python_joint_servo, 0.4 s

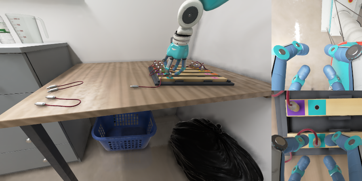R joints 106 59 -119 96 91 -50 -151, 557 -298 67, 29 -8 -95, -84 -50 -21, 34, tips 0 -24 123, 24 0 123, 0 24 124, -24 0 123. L joints 150 92 -111 134 -39 93 18, 232 280 309, -17 0 -99, 70 -71 -12, 34, tips 0 24 123, 24 0 123, 0 -24 123, -24 0 123. Torso joints 366. Base. Head -14 29. Camera 166 -23 204, 85 -22 -48, -25 -97 0
right.servo_j([1.852, 1.022, -2.070, 1.672, 1.583, -0.869, -2.644])
right.gripper.move(0.034)
right.move_thumb(0.000, -0.024, 0.123)
right.move_index(0.024, 0.000, 0.123)
right.move_middle(0.000, 0.024, 0.124)
right.move_ring(-0.024, 0.000, 0.123)
left.servo_j([2.620, 1.608, -1.944, 2.341, -0.684, 1.631, 0.314])
left.gripper.move(0.034)
left.move_thumb(0.000, 0.024, 0.123)
left.move_index(0.024, 0.000, 0.123)
left.move_middle(0.000, -0.024, 0.123)
left.move_ring(-0.024, 0.000, 0.123)
torso.move(0.366)
base.move(0.000, 0.000, 0.000)
head.move(-0.251, 0.498)

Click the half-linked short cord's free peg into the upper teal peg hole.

right.servo_j([1.963, 1.106, -2.065, 1.815, 1.621, -0.922, -2.551])
left.servo_j([2.618, 1.607, -1.945, 2.343, -0.687, 1.628, 0.314])
left.gripper.move(0.035)
left.move_index(0.024, 0.000, 0.124)
left.move_middle(0.000, -0.023, 0.123)
left.move_ring(-0.024, 0.000, 0.124)
torso.move(0.367)
